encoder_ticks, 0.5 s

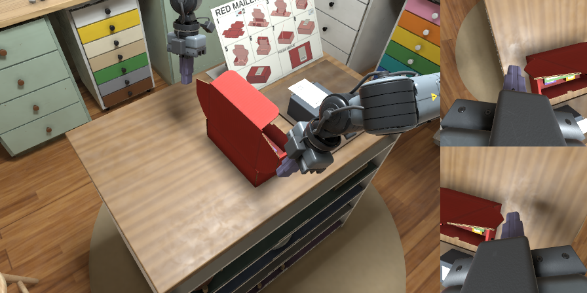R joints 80 34 -102 78 -50 -3 110, 609 -163 178, 25 26 -93, 40 -90 -15, 0. L joints 47 33 -40 72 -76 -30 81, 605 230 179, 25 -26 -93, -39 -91 15, 0. Torso joints 775. Base. Camera 972 489 787, -37 -51 -78, -81 59 0
2960,2433,885,2933,1479,2013,3300,0,2580,2428,1590,2870,1186,1705,2972,0,775,0,0,2048

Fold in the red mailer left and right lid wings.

2956,2431,891,2950,1476,1994,3322,0,2582,2417,1585,2870,1187,1699,2975,0,775,0,0,2048
